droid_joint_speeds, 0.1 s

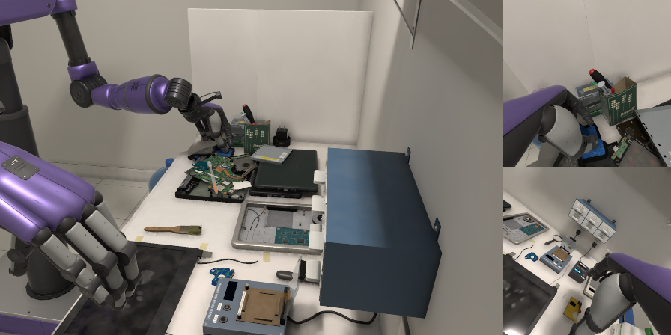R joints 9 84 -25 110 59 -44 33, 659 -679 260, 0 0 -100, 100 0 0, 168, tips 26 -19 216, 37 182 218, 7 183 219, -22 184 213, -49 181 180. L joints 6 0 -20 97 -42 -97 113, 676 355 34, 37 4 -93, 5 -100 -2, 13, tips 26 -53 217, 37 -109 219, 4 -76 131, -17 -71 116, -37 -69 104. Torso joints 658. Camera 1043 -1151 725, -15 88 -46, 99 17 0

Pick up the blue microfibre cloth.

[0.00, 0.00, 0.00, 0.00, 0.00, 0.00, 0.00, 0.00, 0.000, 0.000, 0.000, 0.000, 0.000, 0.000, 0.000, 0.000, 0.000, 0.000, 0.000, 0.000, 0.000, 0.000, 0.000, 0.00, -0.01, 0.00, -0.03, -0.01, 0.01, 0.02, 0.92, 0.000, 0.000, 0.000, -0.020, 0.000, 0.000, 0.010, 0.000, 0.000, 0.000, 0.000, 0.000, 0.000, 0.000, 0.000, 0.000]
